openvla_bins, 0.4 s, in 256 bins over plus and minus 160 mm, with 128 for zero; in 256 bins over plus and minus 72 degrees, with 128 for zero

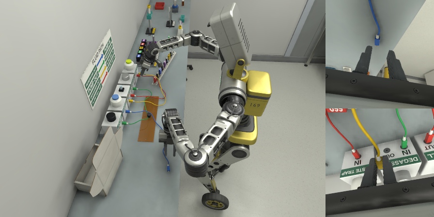R -141 -241 1510, -40 60 69, -11 72 -69, 13. L 36 225 1114, -1 93 37, 100 4 -7, 32. Base. Camera 1047, -3 -69 -72

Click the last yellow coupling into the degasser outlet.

122 165 153 128 128 128 0 128 128 128 128 128 128 74 128 128 128
